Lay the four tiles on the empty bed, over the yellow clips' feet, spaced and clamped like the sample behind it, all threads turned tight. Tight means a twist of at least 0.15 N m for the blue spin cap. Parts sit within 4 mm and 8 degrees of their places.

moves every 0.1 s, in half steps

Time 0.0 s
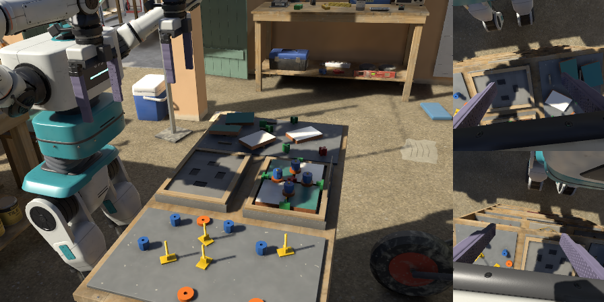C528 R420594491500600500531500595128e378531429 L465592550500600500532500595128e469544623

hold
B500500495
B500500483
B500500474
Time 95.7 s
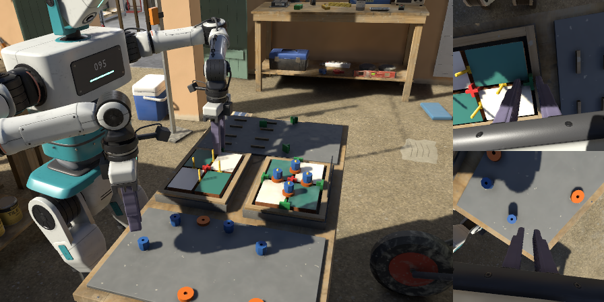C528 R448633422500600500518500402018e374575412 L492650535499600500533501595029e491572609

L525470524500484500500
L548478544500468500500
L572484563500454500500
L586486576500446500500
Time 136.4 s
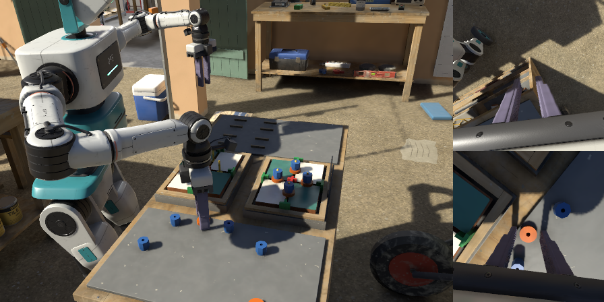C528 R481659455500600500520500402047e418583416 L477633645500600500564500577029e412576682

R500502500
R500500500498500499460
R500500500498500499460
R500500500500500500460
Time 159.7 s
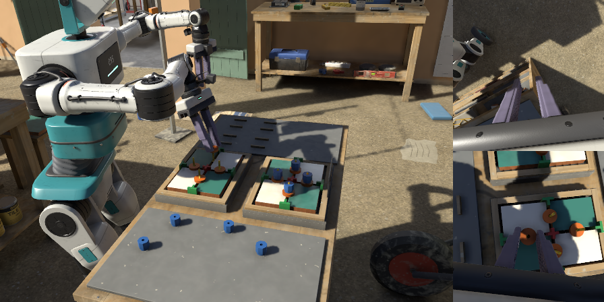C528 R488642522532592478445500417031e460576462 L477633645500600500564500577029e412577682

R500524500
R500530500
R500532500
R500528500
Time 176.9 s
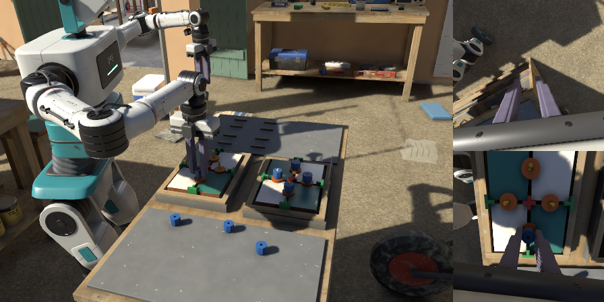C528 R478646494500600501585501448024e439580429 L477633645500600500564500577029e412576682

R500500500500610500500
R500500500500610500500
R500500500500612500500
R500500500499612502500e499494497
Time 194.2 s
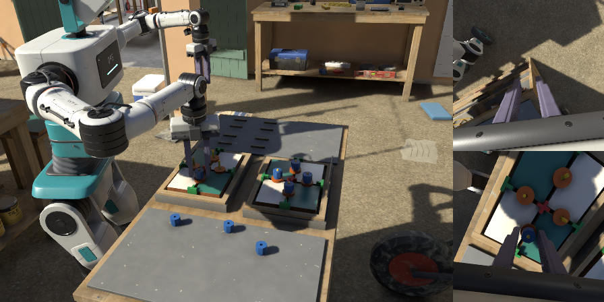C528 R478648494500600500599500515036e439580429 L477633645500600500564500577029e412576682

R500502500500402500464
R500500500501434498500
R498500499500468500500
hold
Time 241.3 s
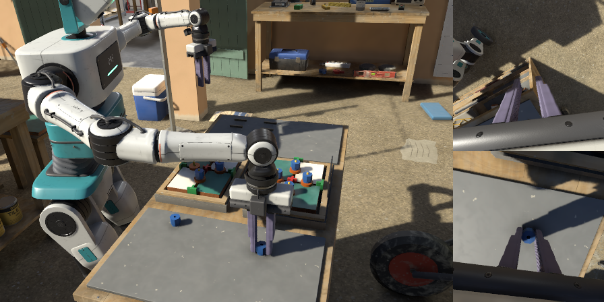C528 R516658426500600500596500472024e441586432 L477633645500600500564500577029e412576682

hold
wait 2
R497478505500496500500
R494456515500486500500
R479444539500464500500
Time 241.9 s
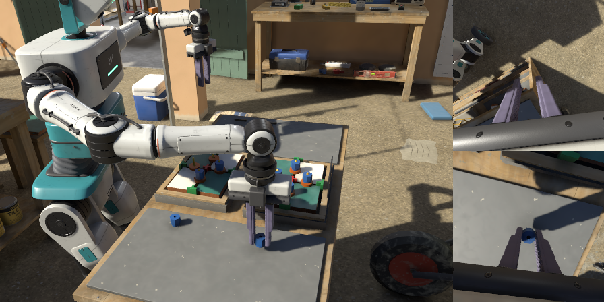C528 R515652428500600500598500480024e440585431 L477633645500600500564500577029e412576682

R467446564502440501500
R459454578502426501500
R455464585502418501500
R453474588501416503500
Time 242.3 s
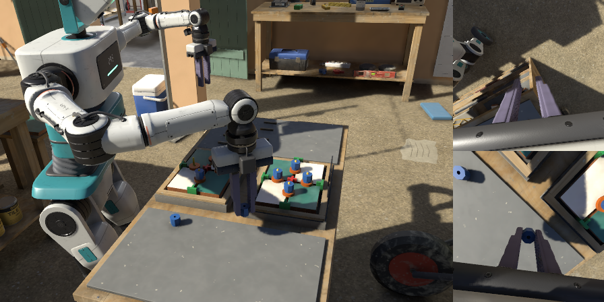C528 R506642445501600500593499536024e434581425 L477633645500600500564500577029e412576682

R454480591501416503500
R455484589502416501500e498488496
R455486589502416501500
R455490589501416503500
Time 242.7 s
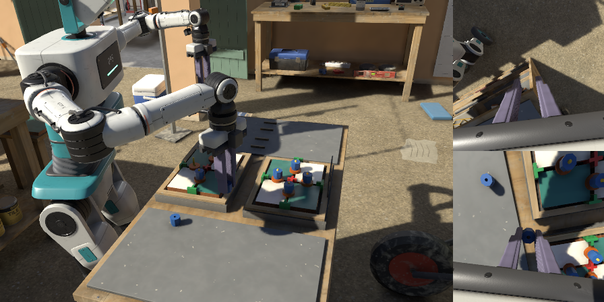C528 R496639465501600500554500584024e433580424 L476633645500600500564500577029e412576682

R455492589501416503500
R455494589502416501500
R455494589502418501500
R456496588502418501500
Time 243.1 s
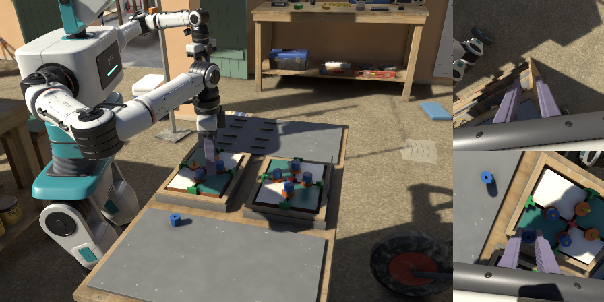C528 R486637484500600500493500600024e437580427 L476633645500600500564500577029e412576682

R456498588500416500500
R456500588500416500500
R457502586502420501500e536496537
R463506576502430501500
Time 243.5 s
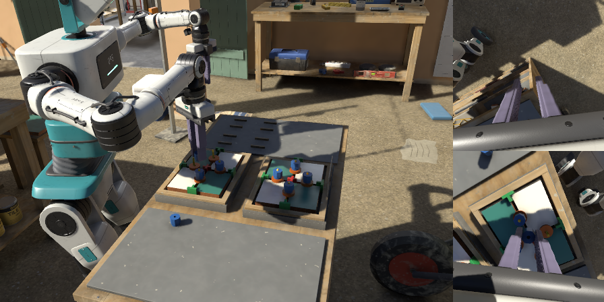C528 R477638503500600500436500577024e444580435 L477633645500600500564500577029e412576682

R468508562500442500500
R477512542502460501500
R489514523502478501500
R495510509
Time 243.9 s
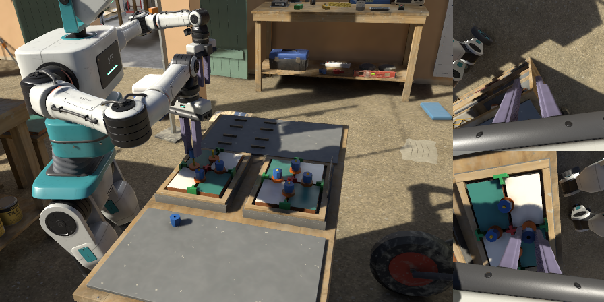C528 R473640511500600500418500557024e448581440 L477633645500600500564500577029e412576682

R498502503500498500500
hold
hold
hold
R501504498
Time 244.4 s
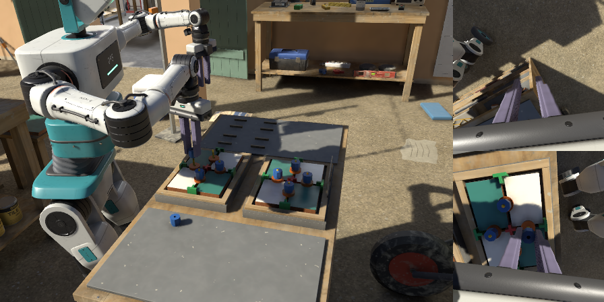C528 R472640511500600500418500557024e449581440 L477633645500600500564500577029e412576682

R503506499
R502506501
R500504500
R498506499
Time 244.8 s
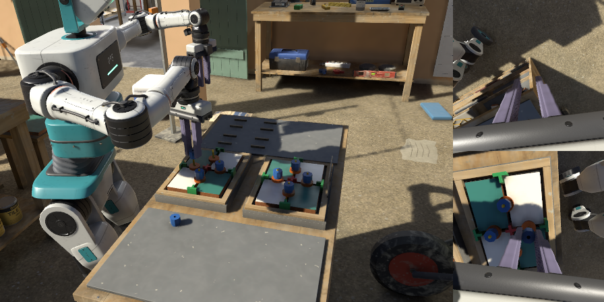C528 R473642511500600500418500557024e449581440 L477633645500600500564500577029e412576682

R498508499
R500510500
R500510500
R500510500
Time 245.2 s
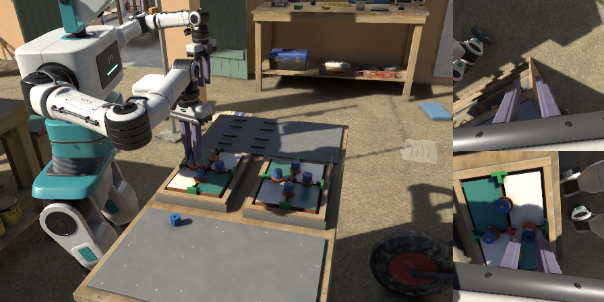C528 R473643511500600500418500557024e449582440 L477633645500600500564500577029e412576682

R500510500
R500510500
R500508500
hold
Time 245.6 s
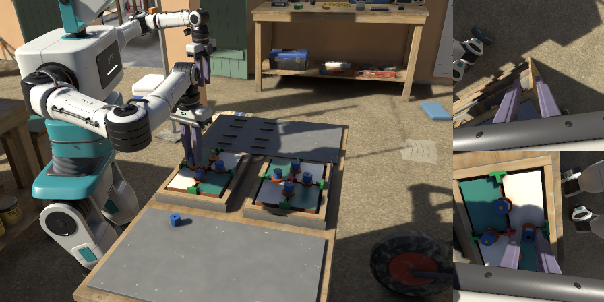C528 R473646511500600500418500557024e448584440 L477633645500600500564500577029e412576682

hold
R500500500500546500500
R500500500500592500500
R502500501500610500500
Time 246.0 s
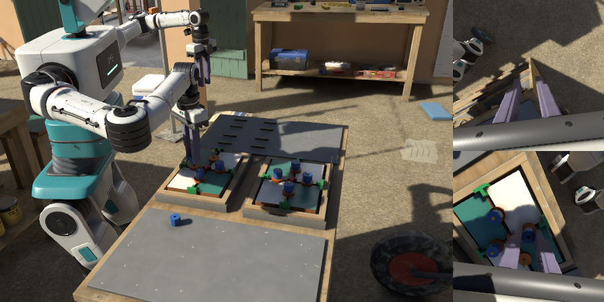C528 R472646511500600500451500587024e448584440 L477633645500600500564500577029e412576682

R502500501502610501500
R500500500502610501500
R500500500500610500500e500496500
R500500500500610500500
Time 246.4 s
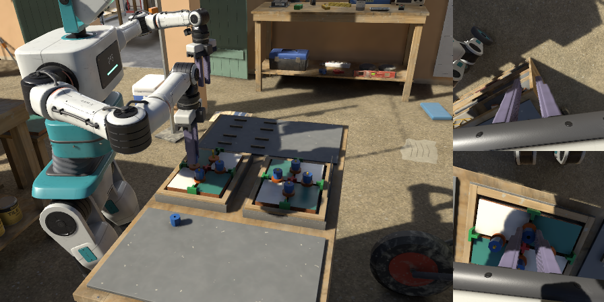C528 R473646511500600501531499595024e448584440 L477633645500600500564500577029e412576682

R502500501500612500500
R502500501502612501500
R502500501502610501500
R500500500500610500500
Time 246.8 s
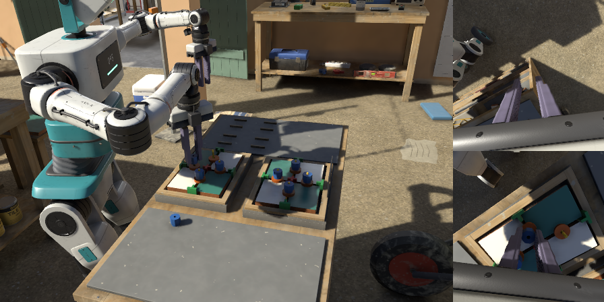C528 R473646511500600501591500540024e448585440 L477633645500600500564500577029e412576682

R500500500500612500500
R502500501500612500500e499496497
R502500501502610501500
R502500501500610500500
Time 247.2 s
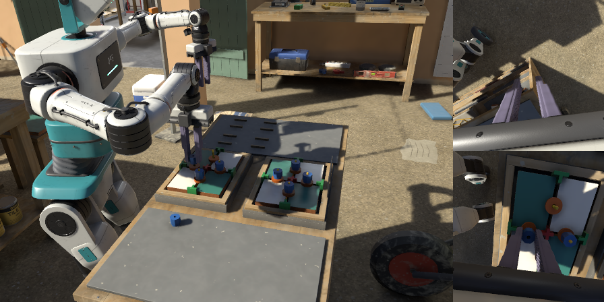C528 R473646511499600501591501459024e448585440 L476633645500600500564500577029e412576682

R502500501501610498500
R502500501501610498500
R500500500500612500500
R502500501500612500500
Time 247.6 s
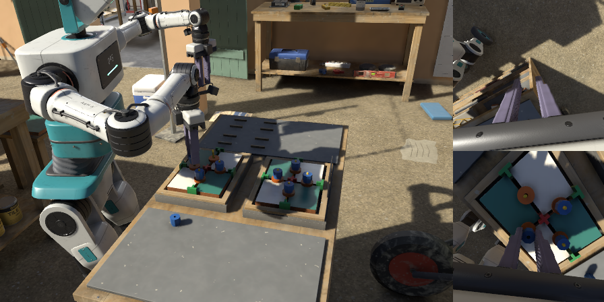C528 R473646511500600501530501405024e448586440 L477633645500600500564500577029e412576682

R502500501500610500500
R500500500500610500500e500500500
R500500500500612500500
R500500500500612500500
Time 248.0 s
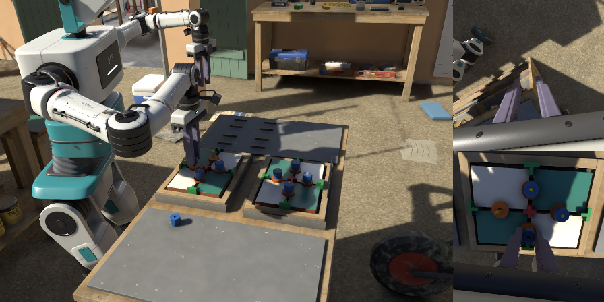C528 R473646511500600500449500414024e448587440 L477633645500600500564500577029e412576682

R500500500500610500500
R500500500500610500500
R500500500500606500512e499496497
R500500500500580500500
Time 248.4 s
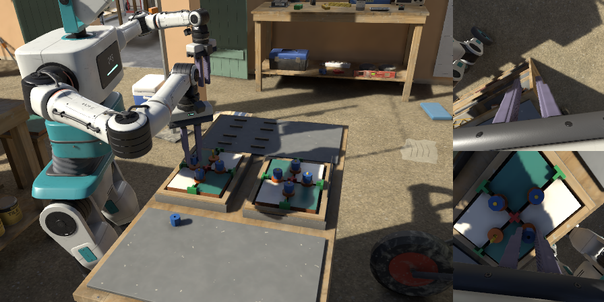C528 R472646511500600500403500475024e448587440 L476633645500600500564500577029e412576682

R501500498500550500500
R501500498500524500500
R500500500
hold
hold
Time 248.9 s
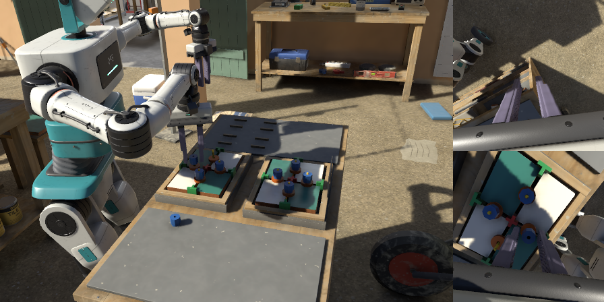C528 R473646511500600500400500491036e448587440 L477633645500600500564500577029e412576682

hold
hold
R500500500500454500500
R500500500500408500500
R500500500500390500500
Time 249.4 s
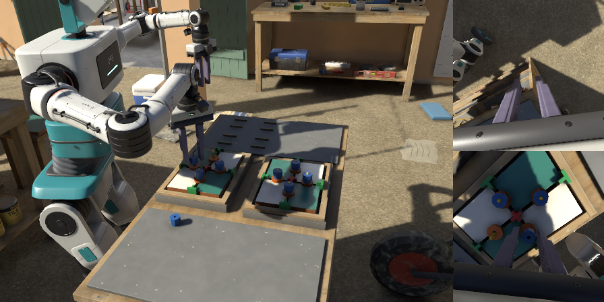C528 R473646511500600501414500449036e448587440 L477633645500600500564500577029e412576682

R500500500500394500500
R500500500501420498500
R500500500501448498500
R500500500500462500500
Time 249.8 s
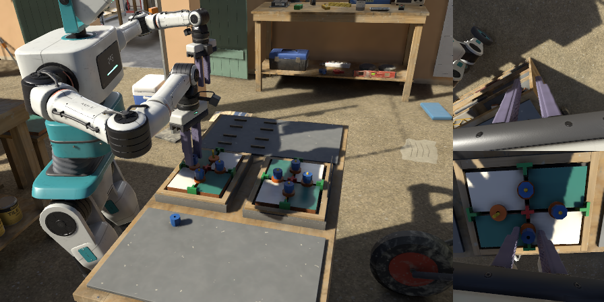C528 R473646511500600501453501412036e448587440 L477633645500600500564500577029e412576682

R500500500500464500500
R500500500500464500500
R500500500500464500500
R500500500500464500500
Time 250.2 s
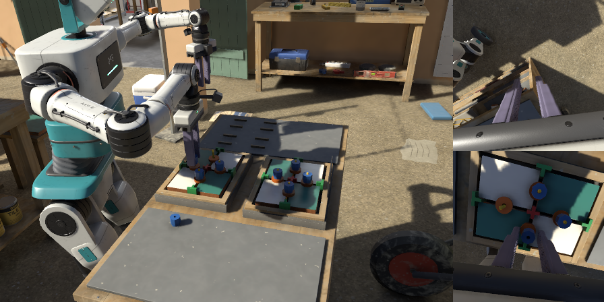C528 R473646511500600501479501402036e448587440 L477633645500600500564500577029e412576682

R500500500500464500500
R500500500500464500500
R500500500501464498500
R500500500501464498500
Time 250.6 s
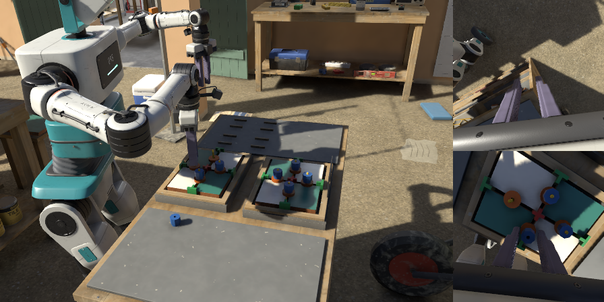C528 R473646511500600501507501400036e448587440 L477633645500600500564500577029e412576682

R500502500500460500500
R500502500498434499500
R500500500498410499500e502492501
R500498500500422500500
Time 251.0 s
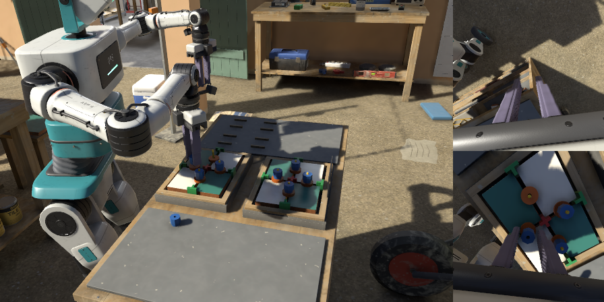C528 R473646511500600501556500417036e448586440 L477633645500600500564500577029e412576682

R500500500500448500500
R500500500500462500500
R500500500500464500500
R500500500500464500500
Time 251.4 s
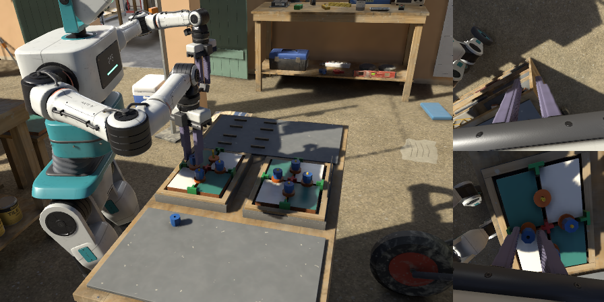C528 R473646511500600501579500438036e448586440 L477633645500600500564500577029e412576682

R500500500500458500500
R500500500501432498500
R500500500501406498500
R500500500500394500500
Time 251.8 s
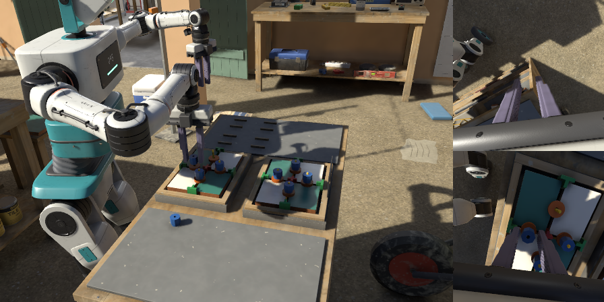C528 R473646511500600501600500491036e448586440 L476633645500600500564500577029e412576682

R500500500500394500500
R500500500500420500500e499492497
R500500500498448499500
R500500500498460499500
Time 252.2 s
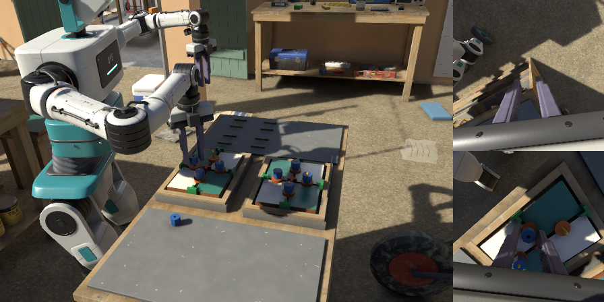C528 R473646511500600501590500544036e448585440 L477633645500600500564500577029e412576682

R500500500500464500500
R500500500500464500500
R500500500500464500500
R500500500500464500500
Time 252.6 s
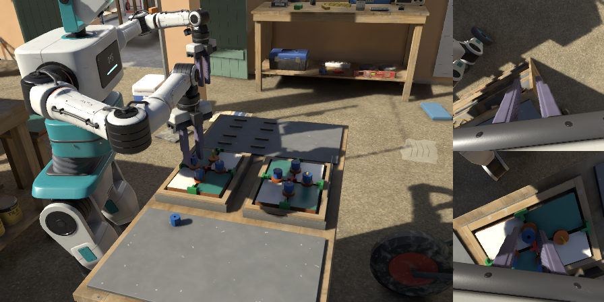C528 R473646511500600501574500567036e448585440 L477633645500600500564500577029e412576682

R500500500500464500500
R500500500501464498500
R500500500501464498500
R500500500500464500500
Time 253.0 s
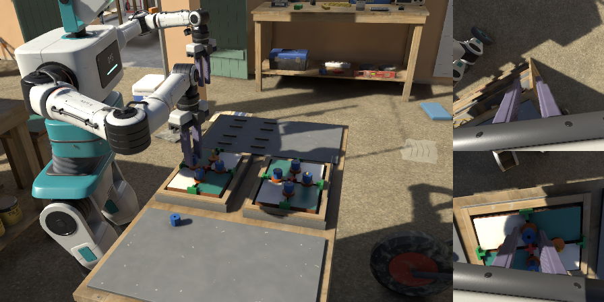C528 R473646511501600501553499585036e448585440 L476633645500600500564500577029e412576682

R500500500500460500500
R500500500500434500500
R500500500500406500500
R500500500498392499500
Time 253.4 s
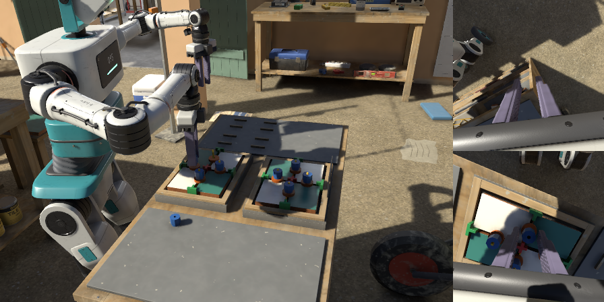C528 R473646511500600501499499600036e448585440 L477633645500600500564500577029e412576682

R500500500498394499500
R500500500500420500500
R500500500500448500500
R500500500501460498500
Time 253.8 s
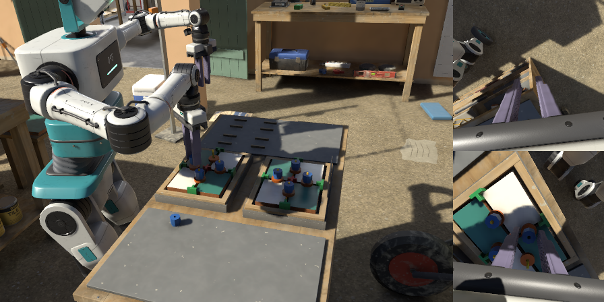C528 R473646511500600501447499585036e448584440 L477633645500600500564500577029e412576682

R500500500500464500500
R500500500500464500500
R502500501500466500464
R500500500500474500500
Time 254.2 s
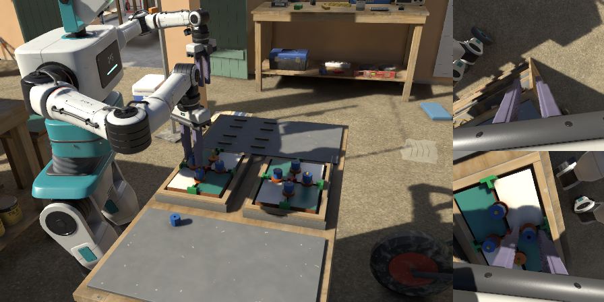C528 R473646511500600501427499568036e448584440 L477633645500600500564500577029e412576682

R500500500500482500500
R500500500500486500500
R500500500500488500500e499492497
R500500500500488500500
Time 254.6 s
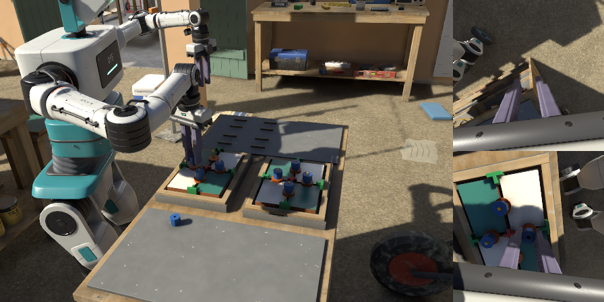C528 R473646511500600501420499560024e448584440 L477633645500600500564500577029e412576682

R500500500500488500500
hold
hold
hold
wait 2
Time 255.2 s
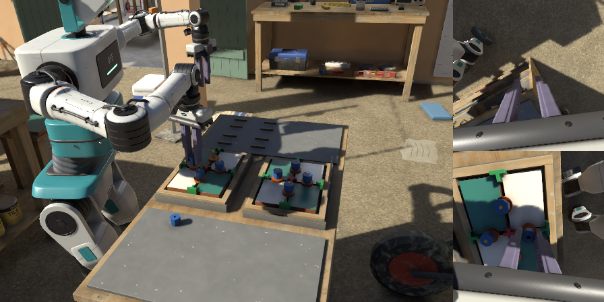C528 R473646511500600501418499557024e448583440 L477633645500600500564500577029e412576682

R500500500500508500500
R500500500500546500500
R500500500500588500500
R500500500500606500500
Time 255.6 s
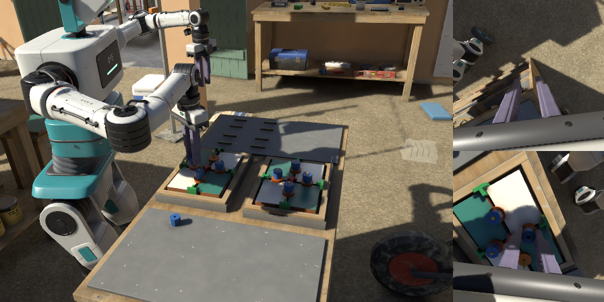C528 R473646511500600501450499587024e448584440 L477633645500600500564500577029e412576682

R500500500500610500500
R500500500500610500500
R500500500502606501500
R502500501502580501500e500496500
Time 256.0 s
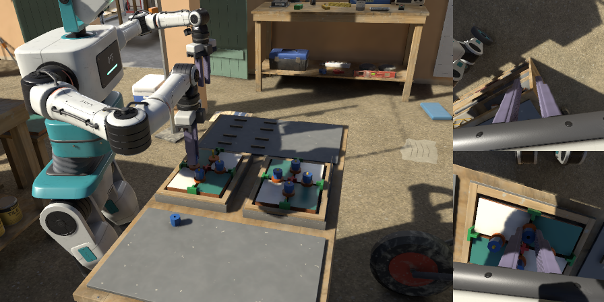C528 R473646511500600501526499596024e448585440 L477633645500600500564500577029e412576682

R502500501500552500500
R502500501500540500500
R500500500500536500500
R500500500502536501500
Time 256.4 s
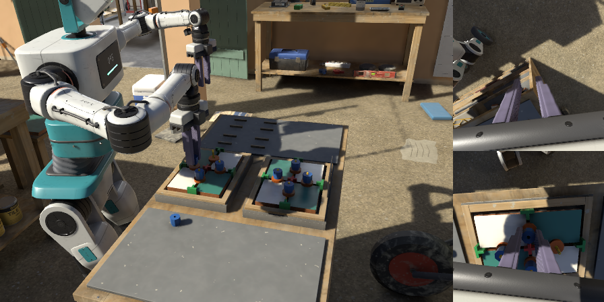C528 R473646511500600500554500584024e448584440 L477633645500600500564500577029e412576682

R500500500501542498500
R502500501500568500500
R502500501500594500500
R502500501502608501500
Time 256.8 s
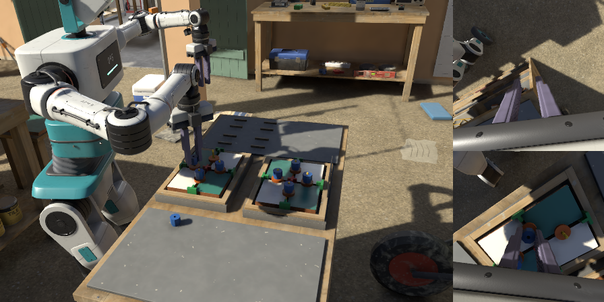C528 R473647511500600500591500541024e448585440 L477633645500600500564500577029e412576682

R502500501501610498500
R502500501501610498500
R502500501500610500500e499496497
R502500501502612501500
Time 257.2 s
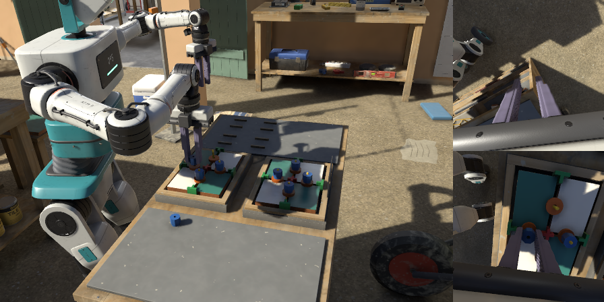C528 R473647511499600500592501460024e448585440 L476633645500600500564500577029e412576682

R502500501501606498500
R500500500501580498500
R502500501501552498500
R502500501500540500500
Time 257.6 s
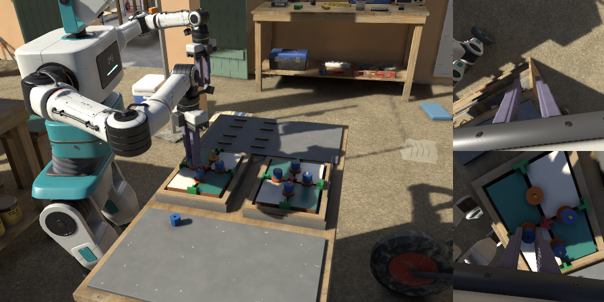C528 R472647511500600501560501420024e448586440 L477633645500600500564500577029e412576682

R502500501500536500500
R500500500500536500500
R500500500501542498500
R500500500500568500500
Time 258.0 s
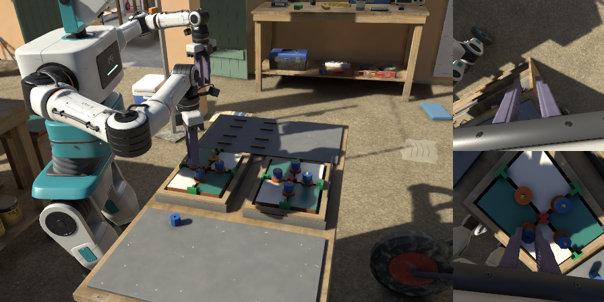C528 R473647511500600501528501404024e448586440 L477633645500600500564500577029e412576682

R500500500500590500500
R500500500500576500500
R500500500500552500500
R501500498500540500500
